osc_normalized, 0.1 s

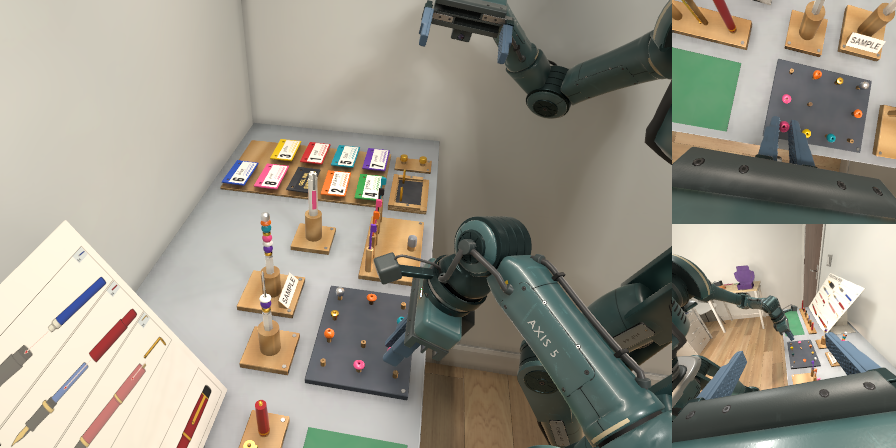R 420 -114 332, -3 96 -27, 99 7 15, 110. L 436 257 56, 42 3 -91, 6 -100 0, 14. Camera 400 700 593, 20 -77 -61, -96 -26 1

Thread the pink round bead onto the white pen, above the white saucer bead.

[0.000, 0.000, 0.000, 0.000, 0.000, 0.000, -1.00, 0.095, -0.001, 0.088, 0.000, 0.000, 0.000, 1.00]
